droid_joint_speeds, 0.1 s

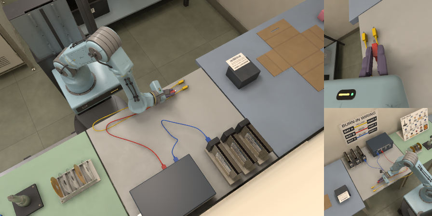R joints -28 40 -4 127 -46 -75 -132, 429 347 913, 5 92 -39, 97 -14 -21, 11. Torso joints 497. Base. Camera 944 3 1981, -40 22 -89, 54 84 -3

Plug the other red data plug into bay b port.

[0.24, 0.12, 0.28, -0.14, 0.37, -0.16, 0.41, 1.00, 0.000, 0.000, 0.000, 0.00]
